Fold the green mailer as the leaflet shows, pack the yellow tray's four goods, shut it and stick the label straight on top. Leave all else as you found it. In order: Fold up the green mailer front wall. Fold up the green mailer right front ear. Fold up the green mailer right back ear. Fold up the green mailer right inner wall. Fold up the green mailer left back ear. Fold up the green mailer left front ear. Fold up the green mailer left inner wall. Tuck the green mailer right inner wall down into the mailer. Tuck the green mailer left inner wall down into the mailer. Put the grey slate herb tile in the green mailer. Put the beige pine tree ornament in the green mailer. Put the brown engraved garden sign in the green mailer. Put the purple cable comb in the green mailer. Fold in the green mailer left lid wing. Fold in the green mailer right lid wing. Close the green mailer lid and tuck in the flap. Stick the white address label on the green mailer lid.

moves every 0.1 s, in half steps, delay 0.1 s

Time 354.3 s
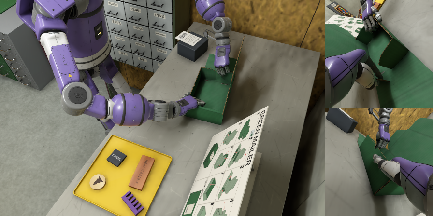C551 R521728427531593517574465557000t566595579i523557586m505560591r487567598e423662392 L561721477530595494529497596000t503458621i518454622m507455563r490457556e520641556

Rm500498497
Ri500498497m500498497r501497498
hold
Ri500499498m499498497
Ri500499498r500498498
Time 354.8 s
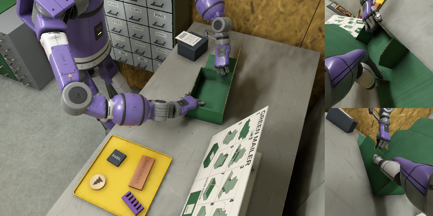C551 R521728427531594516574465557000t566595579i522554582m505557587r488563596e423662392 L561721477530595494529497596000t503458621i518454622m507455563r490457556e520641556

R499510497i500499498
R499512497i500499498r500498498 L501518503
R499516497m500499498 L501514503
R497520497i500499498 L502512501
R497522497 L502508501
